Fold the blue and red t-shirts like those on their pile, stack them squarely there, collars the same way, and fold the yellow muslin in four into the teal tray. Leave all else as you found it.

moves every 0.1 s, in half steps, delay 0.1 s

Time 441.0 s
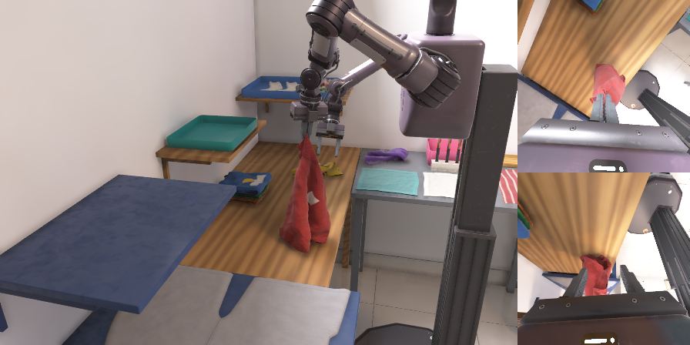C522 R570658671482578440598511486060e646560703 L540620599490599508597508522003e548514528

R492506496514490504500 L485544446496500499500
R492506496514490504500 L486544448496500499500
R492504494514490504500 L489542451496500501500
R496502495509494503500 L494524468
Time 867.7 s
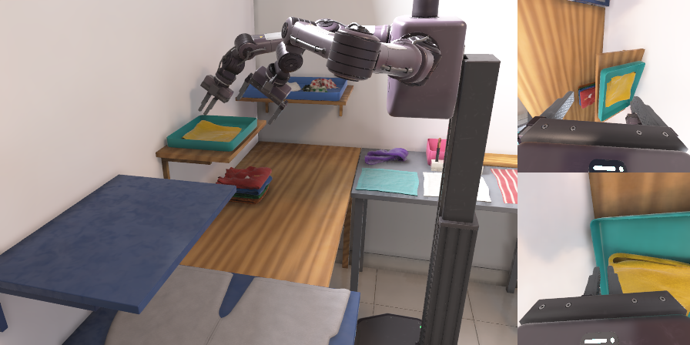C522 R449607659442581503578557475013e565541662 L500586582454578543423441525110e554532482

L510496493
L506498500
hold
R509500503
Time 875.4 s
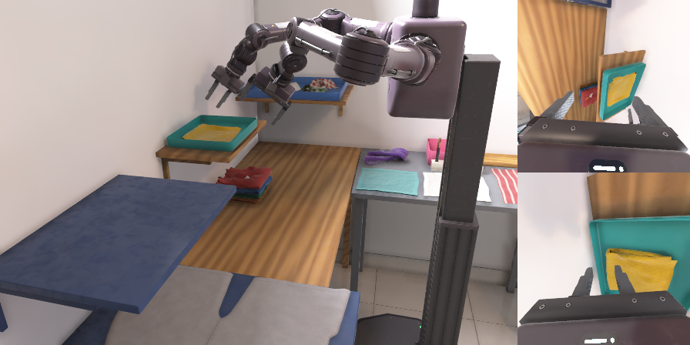C522 R459598659440580500577558475040e573533680 L502586580454578543423441525110e557534479

R524490503500498500540
R537484505498500501540
R547482504498500501540
R556480505498498501540
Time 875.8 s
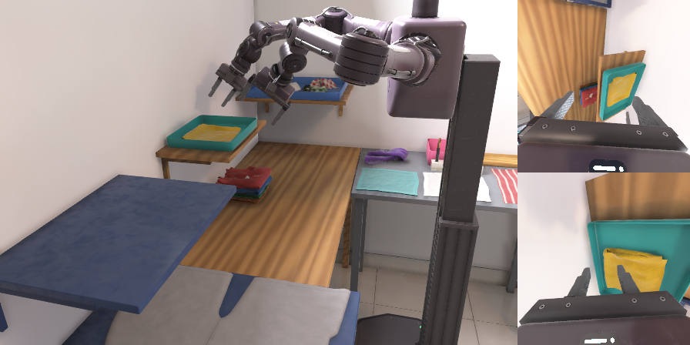C522 R465596659440580499577558475057e576531684 L502586580454578543423441525110e557534479

R563478505498498501500
R563478507496498501500
R565480507
R565482507498498501500
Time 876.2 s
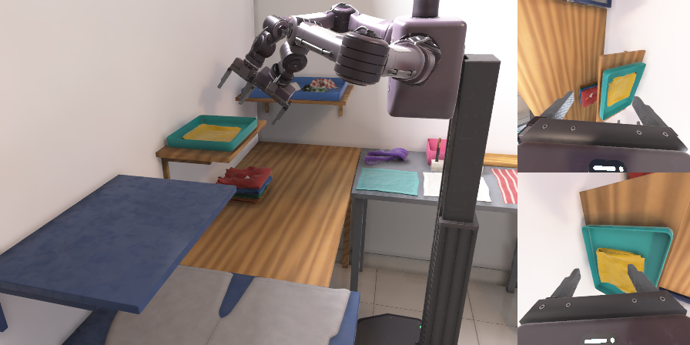C522 R478591660439579497577559475089e586529695 L502586580454578543423441525110e557534479

R564484505498498501521e545494536
R566488508498498501500e544494532
R566490508498498501500e546498532
R566494508498498501500e545504530
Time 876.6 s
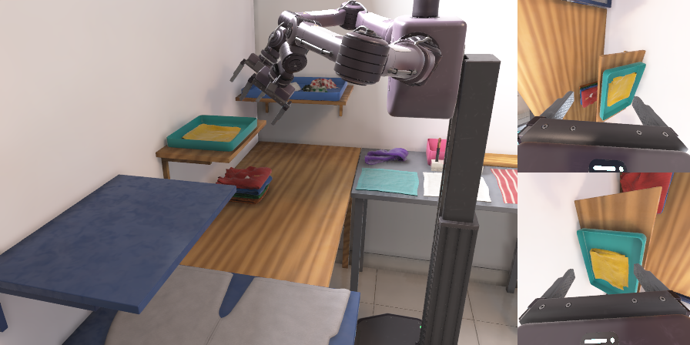C522 R491588662438578495577559476110e596527704 L502586580454578543423441525110e557534480

R563492507498498501500e546504527
R564494509e545502523
R566494508497498499500
R566494508
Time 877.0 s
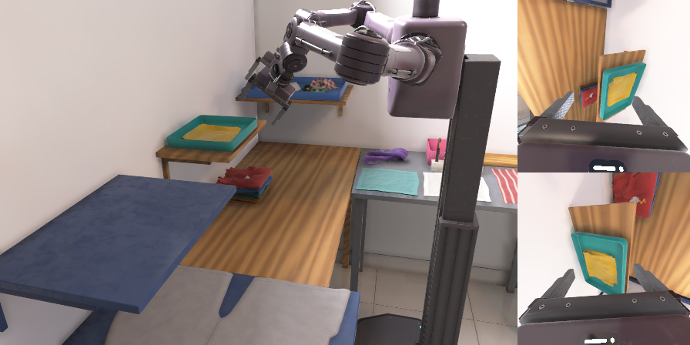C522 R505587663438578493577559476110e608528710 L502586580454578543423441525110e557534480

R566496510
R564496511498500501500
R564496511
R560496510498498501500
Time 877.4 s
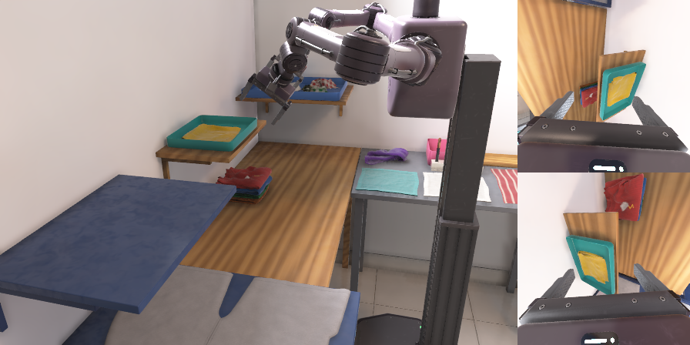C522 R519586666438578492577559475110e620531715 L502586580454578543423441525110e556534480

R551498509
R540500506
R526500502
R513500500
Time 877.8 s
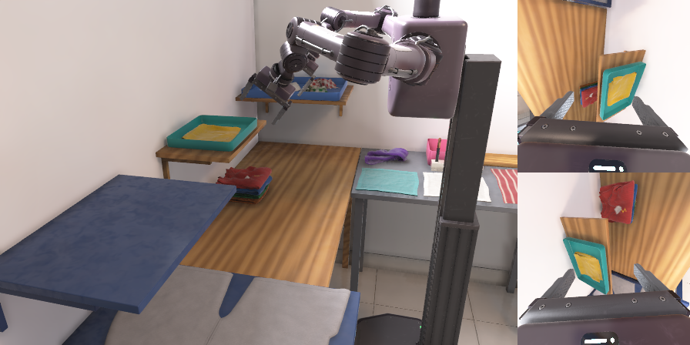C522 R529586668438578491577559475110e631534718 L502586580454578543423441525110e556534480

hold
hold
R504498499
hold
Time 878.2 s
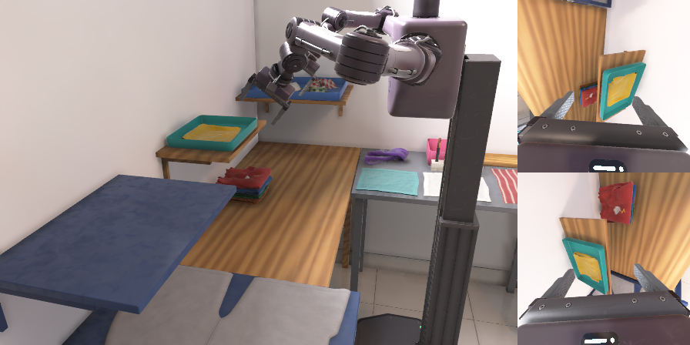C522 R530586668438578491577559475110e633535718 L502586580454578543423441525110e556534480

hold
hold
hold
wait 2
R501500497
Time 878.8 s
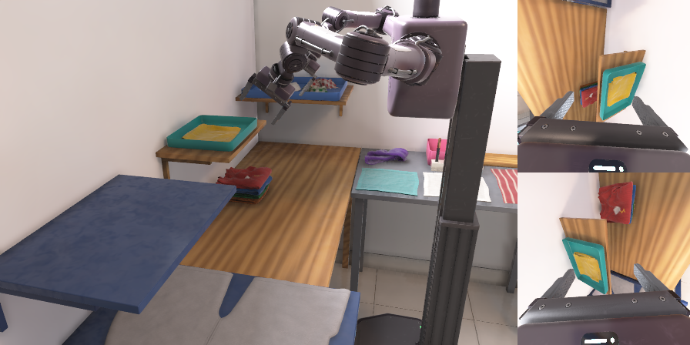C522 R530586668438578491577559475110e633535718 L502586580454578543423441525110e556534480

R499500498
R501498497
hold
hold
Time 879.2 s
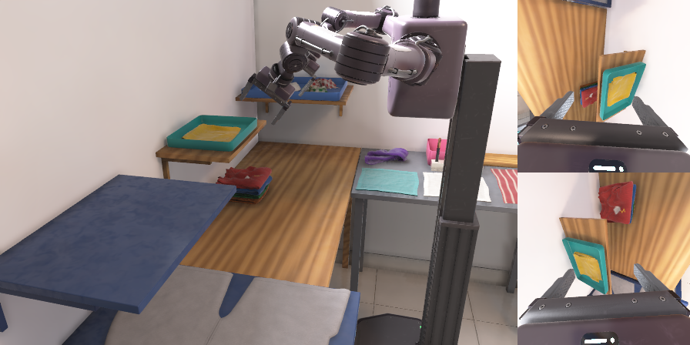C522 R530586667438578491577559475110e632534718 L502586580454578543423441525110e556534480

hold
hold
hold
hold
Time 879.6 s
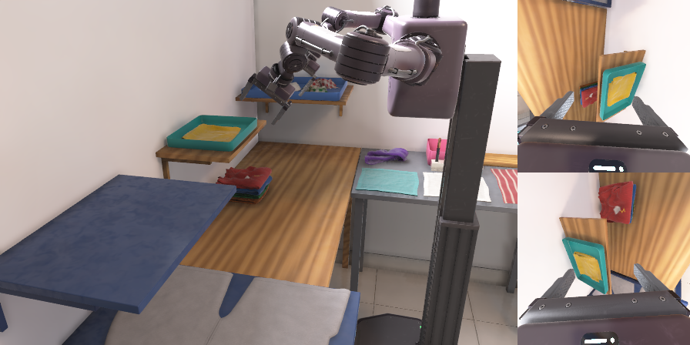C522 R530586667438578491577559475110e632534718 L502586580454578543423441525110e556534480

hold
hold
hold
hold
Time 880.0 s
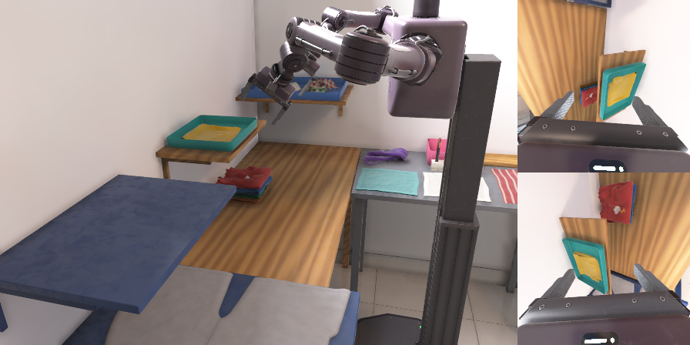C522 R530586667438578491577559475110e632534718 L502586580454578543423441525110e556534480

done
